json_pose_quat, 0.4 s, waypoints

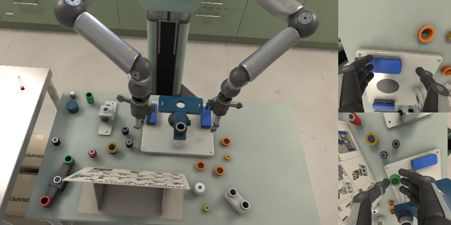R 559 -80 188, -1 -1 -100, -97 23 1, 23, tips 0 -20 145, 23 17 146, 0 21 147, -23 17 146. L 459 230 83, 0 -13 -99, 100 1 0, 97, tips 0 59 146, 23 -56 147, 0 -56 147, -23 -56 147. Base. Camera 1149 10 1182, -54 2 -84, -4 100 5
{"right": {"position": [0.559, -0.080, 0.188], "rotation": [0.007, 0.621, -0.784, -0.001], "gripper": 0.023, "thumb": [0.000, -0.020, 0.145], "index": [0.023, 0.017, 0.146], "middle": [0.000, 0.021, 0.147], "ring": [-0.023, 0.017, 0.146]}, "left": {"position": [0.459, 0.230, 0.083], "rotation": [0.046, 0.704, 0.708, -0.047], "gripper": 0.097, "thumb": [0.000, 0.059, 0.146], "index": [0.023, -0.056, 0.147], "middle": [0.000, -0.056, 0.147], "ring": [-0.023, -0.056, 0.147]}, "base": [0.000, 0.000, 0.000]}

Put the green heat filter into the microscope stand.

{"right": {"position": [0.565, 0.018, 0.220], "rotation": [0.009, 0.675, -0.738, -0.005], "gripper": 0.009, "thumb": [0.000, -0.016, 0.144], "middle": [0.000, 0.016, 0.146]}, "left": {"position": [0.548, 0.278, 0.086], "rotation": [0.017, 0.705, 0.709, -0.019], "gripper": 0.070, "thumb": [0.000, 0.048, 0.145], "index": [0.023, -0.038, 0.147], "middle": [0.000, -0.038, 0.147], "ring": [-0.023, -0.038, 0.147]}}
